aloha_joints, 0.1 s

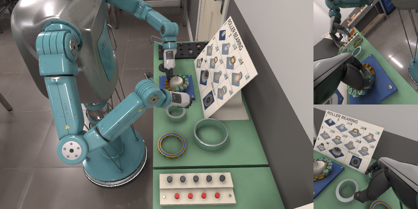R joints 6 42 -5 129 46 -72 41, 419 -225 976, 0 42 -91, 100 0 0, 42, tips 15 7 124, 15 86 125, 7 44 74. L joints 52 31 -68 105 69 -62 -25, 390 27 903, 1 0 -100, -6 100 0, 4, tips 15 -32 124, 16 -59 125, 6 -45 63. Torso joints 365. Base. Camera 357 -808 1637, -3 67 -75, 100 0 -4
[0.901, 0.542, -1.180, 1.826, 1.204, -1.075, -0.443, 0.05, 0.015, -0.032, 0.124, 0.016, -0.059, 0.125, 0.006, -0.045, 0.063, 0.108, 0.740, -0.094, 2.258, 0.810, -1.260, 0.708, 0.44, 0.015, 0.007, 0.124, 0.015, 0.086, 0.125, 0.007, 0.044, 0.074, 0.365, 0.000, 0.000, 0.000]

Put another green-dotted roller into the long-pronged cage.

[0.901, 0.541, -1.181, 1.826, 1.204, -1.075, -0.443, 0.05, 0.016, -0.031, 0.124, 0.016, -0.060, 0.125, 0.006, -0.044, 0.063, 0.108, 0.740, -0.093, 2.257, 0.810, -1.260, 0.708, 0.44, 0.015, 0.007, 0.124, 0.015, 0.086, 0.125, 0.007, 0.044, 0.074, 0.365, 0.000, 0.000, 0.000]
